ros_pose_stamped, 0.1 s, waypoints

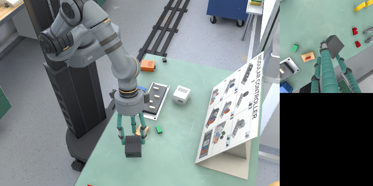R 556 -144 84, 21 -15 -97, 66 -71 25, 67. Camera 981 -504 934, -49 47 -74, 71 71 -3
pose: {position: {x: 0.5558, y: -0.1441, z: 0.0842}, orientation: {x: 0.921, y: 0.367, z: 0.069, w: 0.109}}
gripper: {position: 0.0674}

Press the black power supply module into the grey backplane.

pose: {position: {x: 0.5233, y: -0.0780, z: 0.1181}, orientation: {x: 0.940, y: 0.333, z: 0.051, w: -0.048}}
gripper: {position: 0.0289}
